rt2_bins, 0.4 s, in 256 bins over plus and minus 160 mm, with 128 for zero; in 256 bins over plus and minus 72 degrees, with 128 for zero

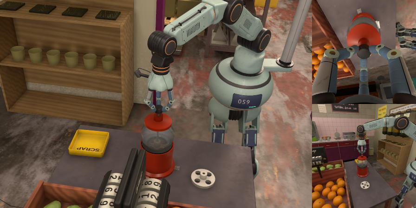R 453 -453 1057, -1 0 -100, -55 83 0, 25, tips 0 -21 146, 18 10 146, -18 10 146. Camera 1507 -501 1786, -83 3 -56, 1 100 3

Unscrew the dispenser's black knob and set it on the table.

0 108 155 139 128 128 120 236 128 128 128 128 128 128 128 128 128
